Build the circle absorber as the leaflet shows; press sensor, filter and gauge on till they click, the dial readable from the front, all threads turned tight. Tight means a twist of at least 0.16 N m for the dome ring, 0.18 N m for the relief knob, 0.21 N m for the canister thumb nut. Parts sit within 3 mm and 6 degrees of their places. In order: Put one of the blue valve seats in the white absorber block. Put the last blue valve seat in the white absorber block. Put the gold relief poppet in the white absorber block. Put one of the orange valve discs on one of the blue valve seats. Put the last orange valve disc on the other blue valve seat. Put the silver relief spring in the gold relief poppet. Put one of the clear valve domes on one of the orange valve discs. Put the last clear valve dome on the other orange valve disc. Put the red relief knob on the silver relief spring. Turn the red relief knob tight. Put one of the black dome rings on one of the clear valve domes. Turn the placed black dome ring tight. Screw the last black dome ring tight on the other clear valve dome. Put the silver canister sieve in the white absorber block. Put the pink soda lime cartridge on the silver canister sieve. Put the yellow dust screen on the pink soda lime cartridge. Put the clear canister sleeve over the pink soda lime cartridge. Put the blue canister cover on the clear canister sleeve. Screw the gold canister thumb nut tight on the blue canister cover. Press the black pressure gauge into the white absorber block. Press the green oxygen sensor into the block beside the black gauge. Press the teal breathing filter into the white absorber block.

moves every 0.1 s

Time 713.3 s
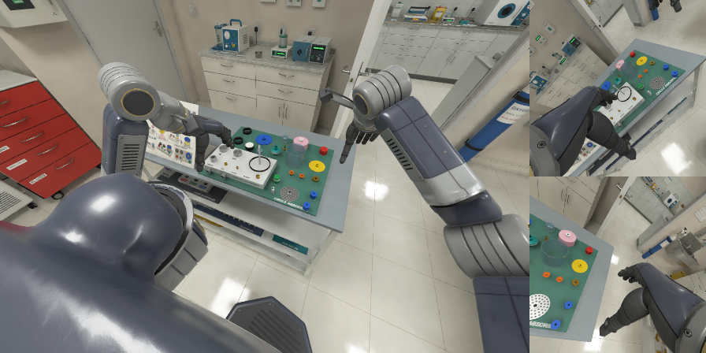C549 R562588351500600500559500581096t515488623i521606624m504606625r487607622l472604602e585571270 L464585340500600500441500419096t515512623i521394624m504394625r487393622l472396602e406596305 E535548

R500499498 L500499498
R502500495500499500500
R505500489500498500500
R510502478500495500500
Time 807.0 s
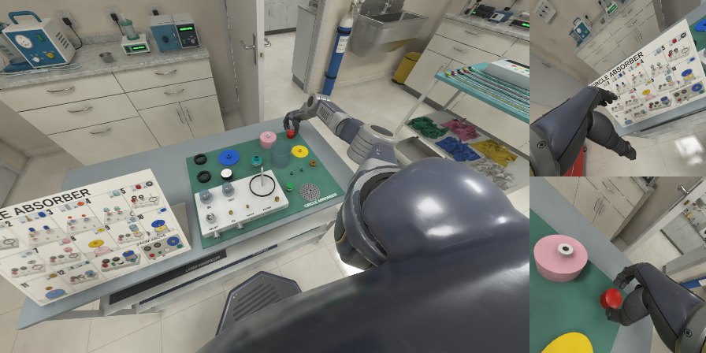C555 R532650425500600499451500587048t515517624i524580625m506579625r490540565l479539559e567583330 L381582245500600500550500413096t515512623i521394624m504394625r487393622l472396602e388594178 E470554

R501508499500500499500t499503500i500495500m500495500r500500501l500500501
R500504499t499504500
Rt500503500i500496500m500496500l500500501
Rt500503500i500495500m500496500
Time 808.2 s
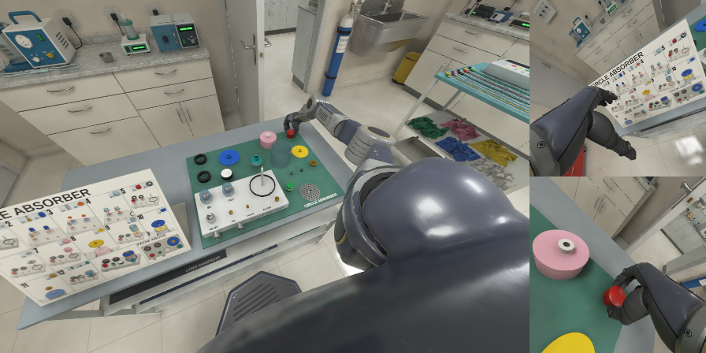C555 R532651425501600500450501587036t515522624i523572625m506573625r490540562l479539555e566584330 L381582245500600500550500413096t515512623i521394624m504394625r487393622l472396602e388594178 E470554

R500490499r500500497l500500498
R499483498e506490500
R497472494500496500500t501510498r500501497l500501498e512484498
R493463488500492501500
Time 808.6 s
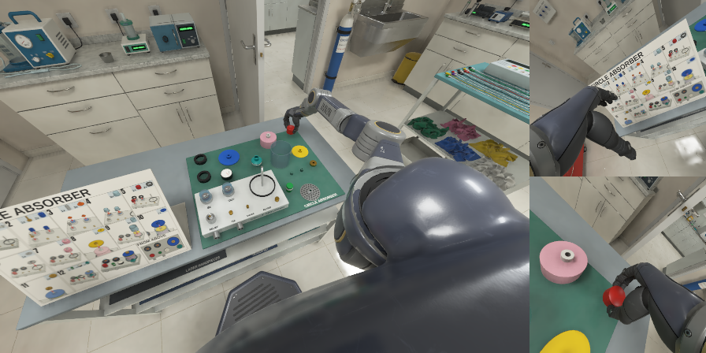C555 R531642423500600500447500585036t515522624i523572625m506573625r490541558l479540553e569580330 L381582245500600500550500413096t515512623i521394624m504394625r487393622l472396602e388594178 E470554

R486464476500483500500
R478470465500475500500i500495499m500494498r500501498l500501499
R473475458500470500500t501511498e513497493
R470480454499467500500t501512497i500494499m500493498r500501499l500501499e509497494
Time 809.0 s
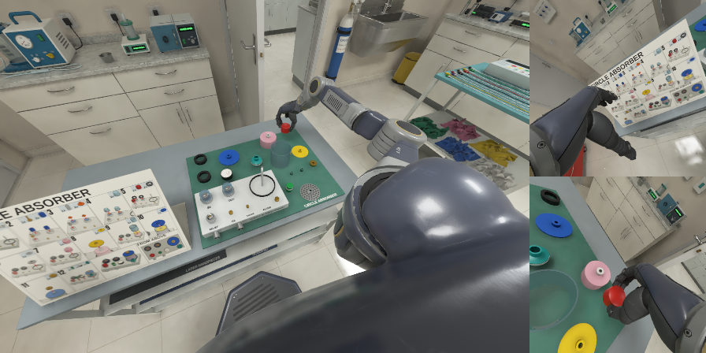C555 R521630408501600501419500559035t515522624i524572625m507572625r490542556l478541552e577577326 L381582245500600500550500413096t515512623i521394624m504394625r487393622l472396602e388594178 E470554

R469482453499466501500t501514497i499493499r500501499e504499498
R468482452499465501500r499502499e499499501
R468481452499465500500e495497504
R468482452500465500500e492497506
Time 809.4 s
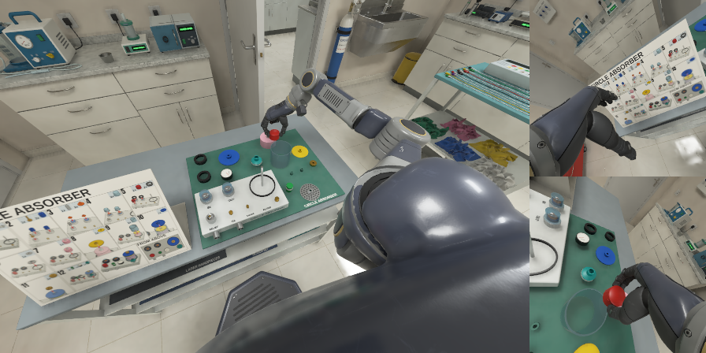C555 R507622388501600500401501511035t515522624i524572625m507572625r490543556l478542551e578576326 L381582245500600500550500413096t515512623i521394624m504394625r487393622l472396602e388594178 E470554

R469484453499465501500e488498508
R469486453499466501500e485497510
R468490452499466500500e480499512
R468494452499465500500e476500513
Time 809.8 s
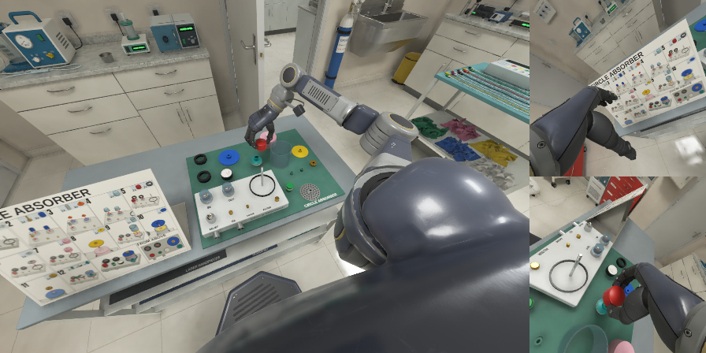C555 R493617367500600500409501459035t515522624i524572625m507572625r489543556l478542551e572575330 L381582245500600500550500413096t515512623i521394624m504394625r487393622l472396602e388594178 E470554

R468498453499465500500e473500513
R469501453500466500500e470500513
R470504453500466500500t501511498i500495499m499494499e467501512
R470506453499466500500t500509498i500496499m499495499e463502511
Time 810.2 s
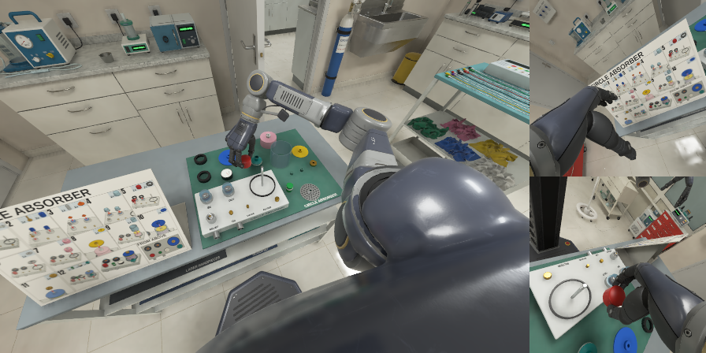C555 R479618347501600501442501419035t515522624i524572625m506572625r489543556l478542551e560575335 L381582245500600500550500413096t515512623i521394624m504394625r487393622l472396602e388594178 E470554

R470508453499467500500e459502510
R469509453499467500500e455501508
R470509453499466500500t501511498i499495499m500494498e451502505
R470509453500466500500t501510498e448503501
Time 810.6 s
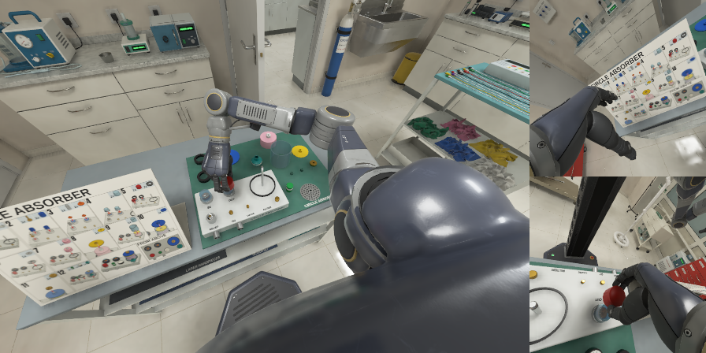C555 R465622327501600500490500401035t515522624i524572625m506572625r489543556l478542551e541576339 L381582245500600500550500413096t515512623i521394624m504394625r487393622l472396602e389594178 E470554

R471509455500468501500t501512498e446500498
R473509457500470501500t501513497i499494499m500494498e447499494
R478509465500474500500t501514497m500493498e455500491
R483510473500480500500t501512498i500495499m500494498
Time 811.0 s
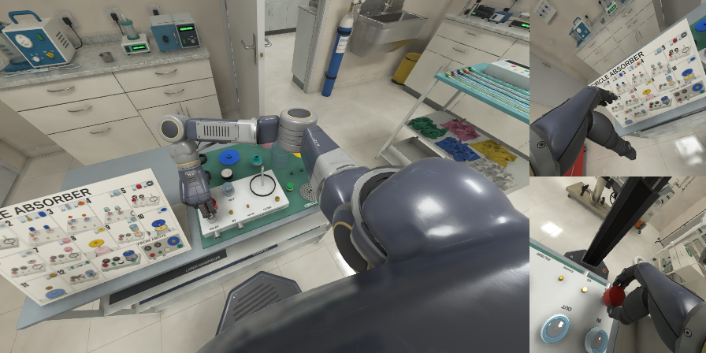C555 R455626311501600500529500404035t515522624i523572625m506572625r489543556l478542551e519576337 L381582245500600500550500413096t515512623i521394624m504394625r487393622l472396602e389594178 E470554

R491512485500489501500t501513497i500494499
R498512494500496501500t501509499i500496500m500495499
R501508498
R501504499
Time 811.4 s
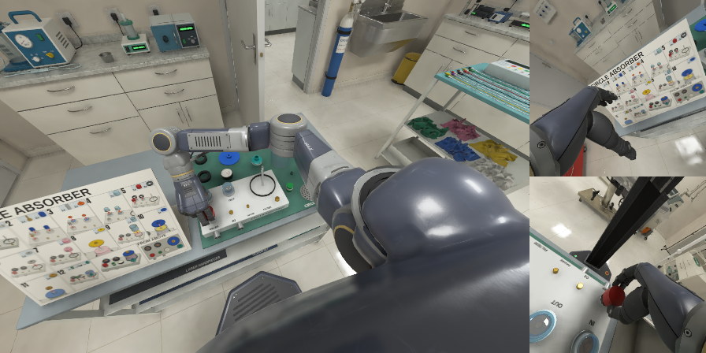C555 R452631307500600500539500408036t515522624i524572626m506573625r489543556l478542551e513578335 L381582245500600500550500413096t515512623i521394624m504394625r487393622l472396602e388593178 E470554

R501501500500500500500
hold
hold
hold
hold
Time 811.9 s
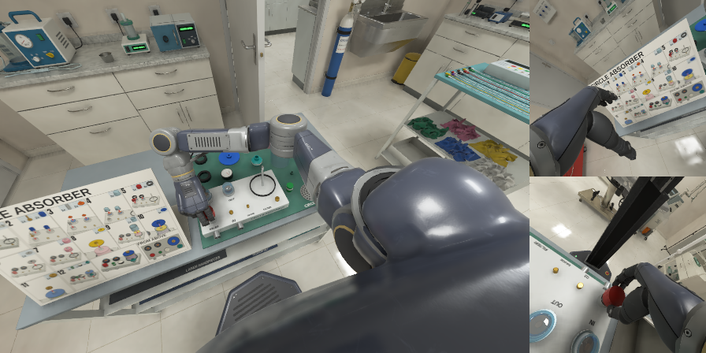C555 R452631307500600500539500408036t515522624i524572626m506572625r489543556l478542551e513578335 L381582245500600500550500413096t515512623i521394624m504394625r487393622l472396602e389594178 E470554

hold
hold
R502499500
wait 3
R502505500
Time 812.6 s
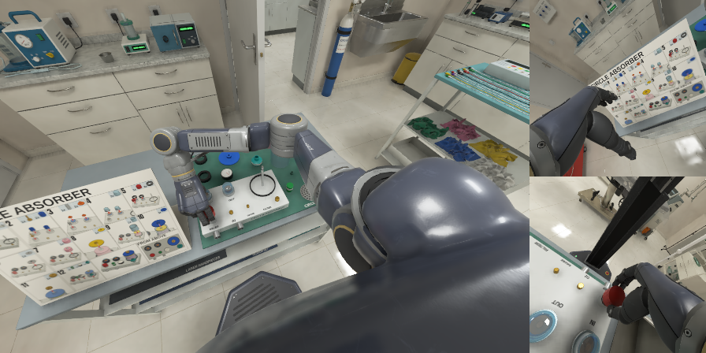C555 R452631307500600500539500408036t515522624i524572626m506572625r489543556l478542551e513578335 L381582245500600500550500413096t515512623i521394624m504394625r487393622l472396602e389594178 E470554

R502509500
R502510500
R501509499
R501507499
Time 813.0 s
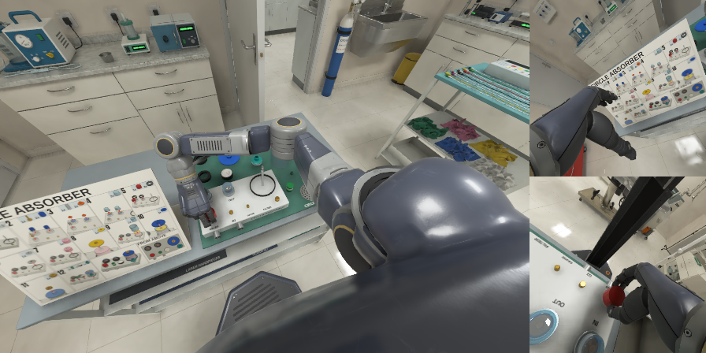C555 R452635307500600500539500408036t515522624i524572626m506572625r489543556l478542551e513580334 L381582245500600500550500413096t515512623i521394624m504394625r487393622l472396602e389594178 E470554

R501504500
R502502500
hold
hold
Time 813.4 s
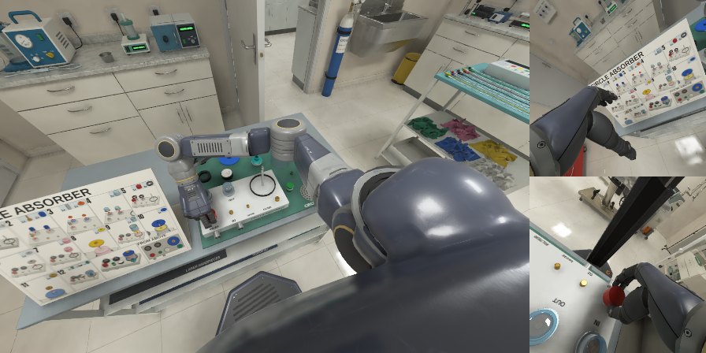C555 R452637307500600500539500408036t515522624i524572626m506573625r489543556l478542551e513581334 L381582245500600500550500413096t515512623i521394624m504394625r487393622l472396602e389594178 E470554

hold
R501500500
R501501500
Ri499495499
hold
Rt500511498i499494499
Rt501512497m500493498
R501501500500504500500t501515497i499493498m500492498e503498501
R501501499500523500500i499492498e521504505
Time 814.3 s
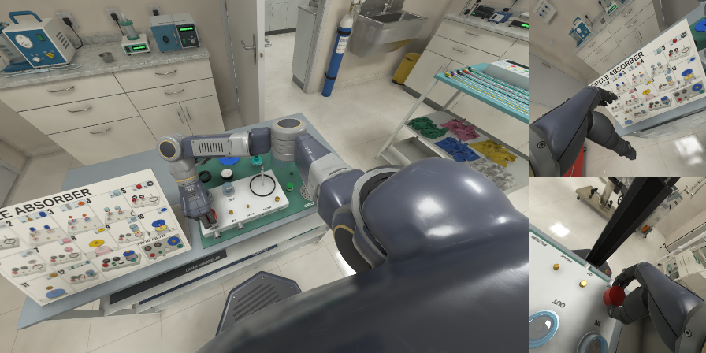C555 R452637307500600500533500405035t515522624i524572625m506572625r489543556l478542551e514581334 L381583245501600500550500413096t515512623i521394624m504394625r487393622l472396602e389594178 E470554

R501501499500543501500t501516496
R501501500500552501500e551516505
R501501500500554500500
R501501500500555500500e552510498
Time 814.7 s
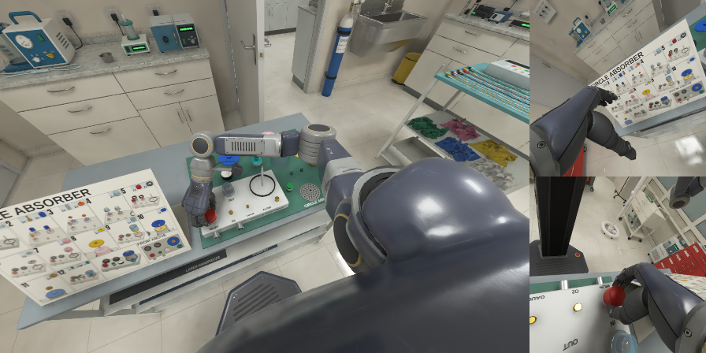C555 R452637307501600500458501409035t515522624i524572625m506572625r489543556l478542551e533586336 L381582245500600500550500413096t515512623i521394624m504394625r487393622l472396602e388594178 E470554

R501501500500555501500
R500500500500550501500e539504495
R501501500500546500500
R501501500500544500500e520508493
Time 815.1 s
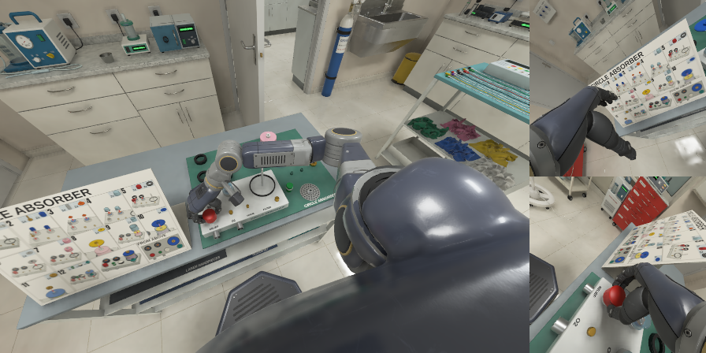C555 R452637307501600500408501461035t515522624i524572625m506572625r489543556l478542551e550588334 L381582245500600500550500413096t515512623i521394624m504394625r487393622l472396602e388594178 E470554

R500501500500544500500
R500501500500544500500
R501500500500546501500
R500500501501549501500
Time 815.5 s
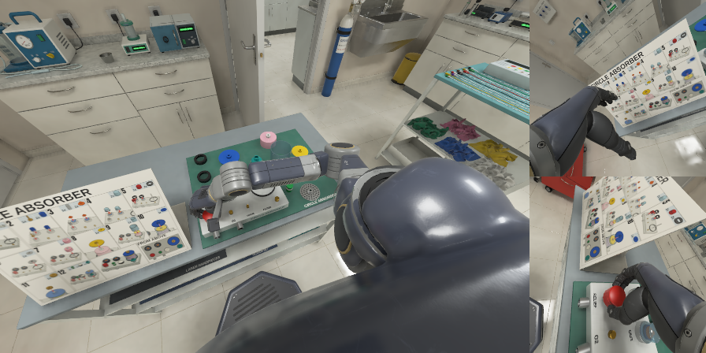C555 R452637307500600499402500518035t514522624i524572625m506572625r489543556l478542551e551597330 L381582245500600500550500413096t515512623i521394624m504394625r487393622l472396602e388594178 E470554

R500500501501552500500
R500500501500554500500e453529484
R500500501500554500500
R501500501501553499500t502514497i499494499m500493498
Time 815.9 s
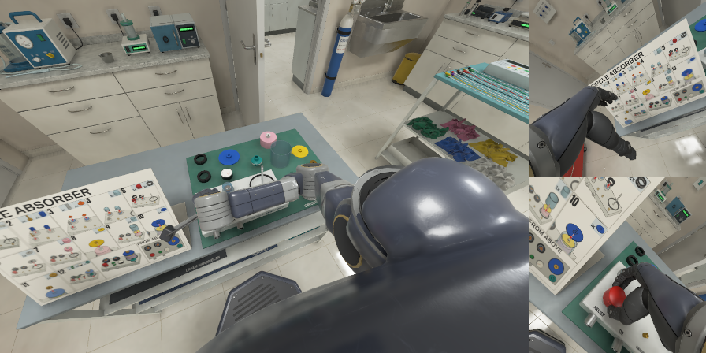C555 R452637307499600499452501587035t514521624i524571625m506572625r489543556l478542551e533610322 L381582245500600500550500413096t515512623i521394624m504394625r487393622l472396602e388594178 E470554

R502499500501537499500t501506499i500498499m500497499e461509486
R503498500501514500500t501500500i500501500m500501500
R503498500500485500500t500498500i500502500m500502500
R502498500500460500500t500498500i500503500m500503500e540488516
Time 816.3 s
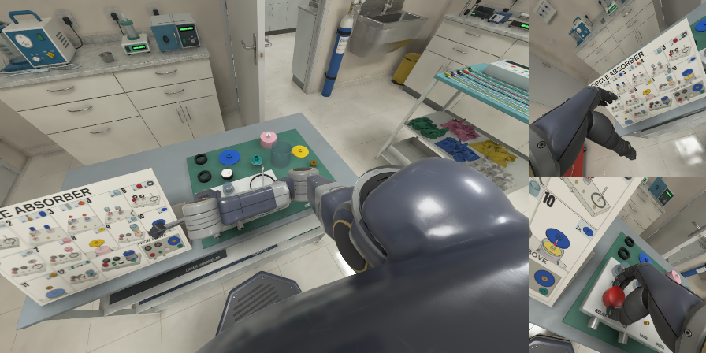C555 R453637307500600499455501589039t515519624i524573625m506573625r489543556l478542551e527611320 L381582245501600500550500413096t515512623i521394624m504394625r487393622l472396602e389594178 E470554

R502499500500448500500m500503500
R502500499500446500500e552476518
R501500498500446500500t500499500i500501500r500499502l500499501
R501499498500447500500r501497503l500500503
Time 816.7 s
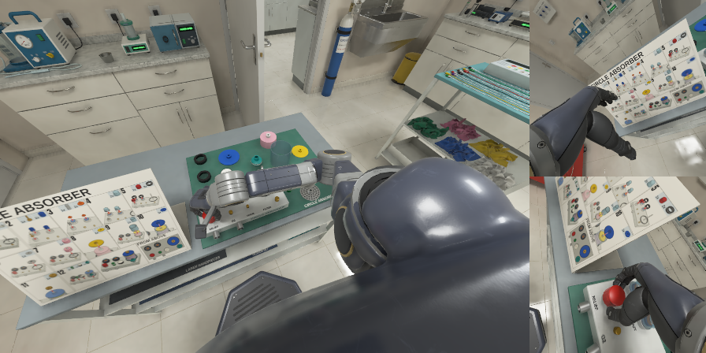C555 R453637307501600500404501530042t515518624i524575625m506576625r490542557l478541552e547601328 L381582245500600500550500413096t515512623i521394624m504394625r487393622l472396602e388594178 E470554

R501499499499451501500r501497503l500500503
R501499500499454501500i500501500r500498503l500500503
R501499501499456501500
R500498500499457501500r500500502
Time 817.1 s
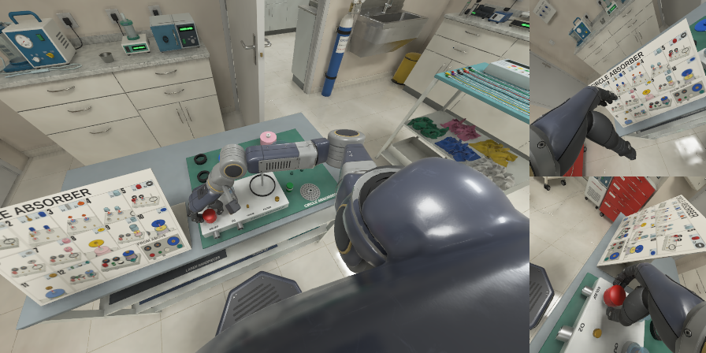C555 R453637307501600500407501462043t515518624i524576625m506576625r490540560l478541555e552589333 L381582245500600500550500413096t515512623i521394624m504394625r487393622l472396602e388594178 E470554

R500498500499457501500l501500501
R500499499500453501500r500500502
R500499499500449501500r500500502l500500501e460495505
R500499499500447500500r500500502l500500501
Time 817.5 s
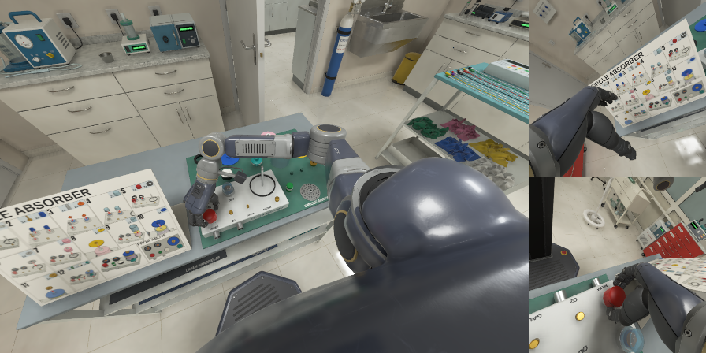C555 R453637307500600500456500410043t515518624i524576625m506576625r490540563l478541556e540587336 L381582245500600500550500413096t515512623i521394624m504394625r487393622l472396602e388594178 E470554

R501499499500446500500r500500502l500500501e447488501
R501500499499446500500r500500502
R501500500500447500500t500501500i500499500m500498500r500500503l501498503e447484494
R501500499500462500500t500505500i500496500m500495500
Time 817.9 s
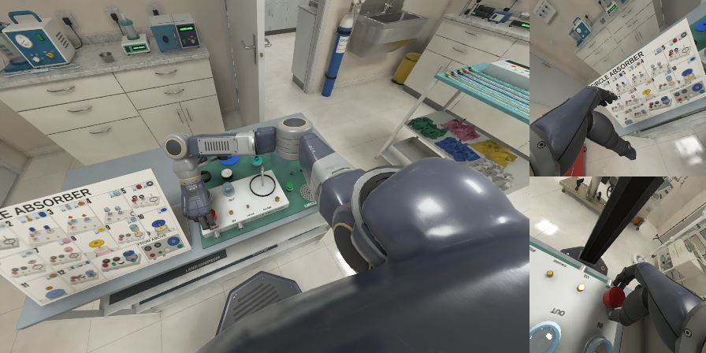C555 R453637307500600500532500405042t515518624i524575625m506575625r490540566l479540559e517581335 L381582245500600500550500413096t515512623i521394624m504394625r487393622l472396602e389594178 E470554

R501500499m500495500
R502501500500513501500t500499500i500496500
R503501500501538500500t500503500i500501501m500499500r500500499e536512506
R503501500500551500500t502510499i499498500m500497499r500500498l500500498e549513506
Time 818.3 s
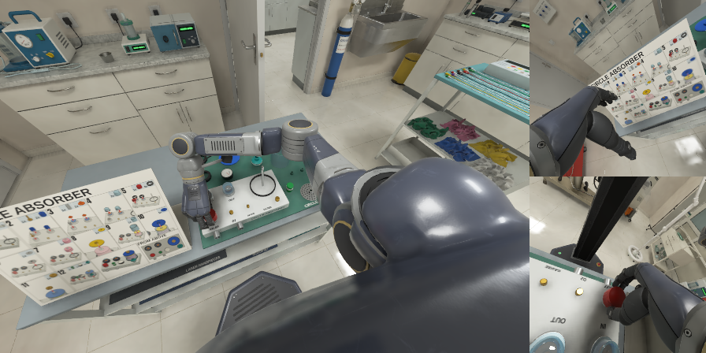C555 R453637307500600500503500400038t514519624i524573625m506572626r490540566l479539560e521583336 L381582245500600500550500413096t515512623i521394624m504394625r487393622l472396602e389594178 E470554

R501500500500554501500t502517497i499495499m500493498r500500497
R501500500500554500500t502516496i499493498m500492497r500500497l501500497e552511499
R501499500500554500500t502517496i499491498m499489497r500500497
R501499499500551501500r500500497l501501497e541502496
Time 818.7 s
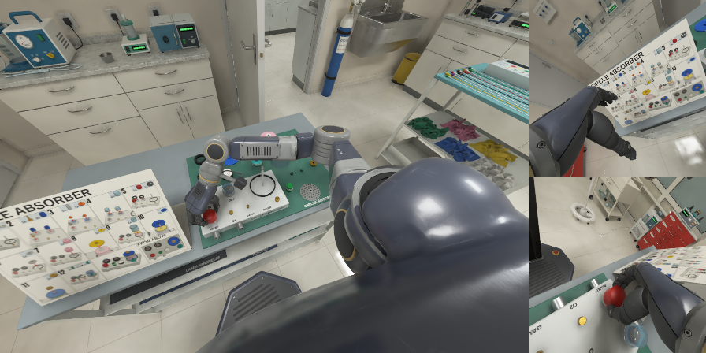C555 R453638307501600500429501429035t515522624i524572625m506572625r490540562l479539556e543587335 L381583245500600500550500413096t515512623i521394624m504394625r487393622l472396602e389594178 E470554

R501499499500547501500r500500497
R502499500500544500500m500490497r500500497l500500498e522506494
R502499500500542500500r500500497l500500498
R501500500500542500500
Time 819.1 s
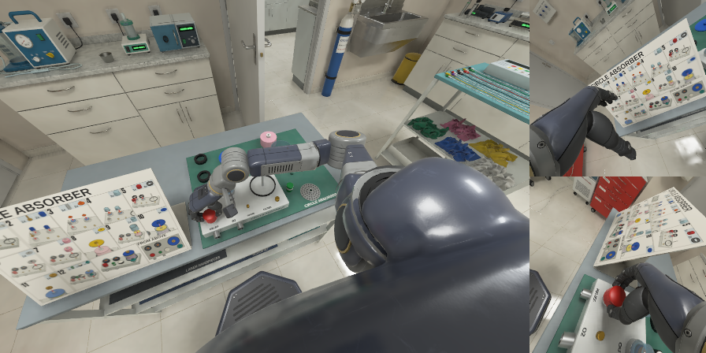C555 R453637307500600500401500487035t515522624i524572625m506572625r491539559l479540553e553589333 L381582245500600500550500413096t515512623i521394624m504394625r487393622l472396602e389594178 E470554

R501500500500544500500t501516497r500501498l500501498
R502499500500547500500
R501499500500550500500
R501499500501552500500r499501499l500501499
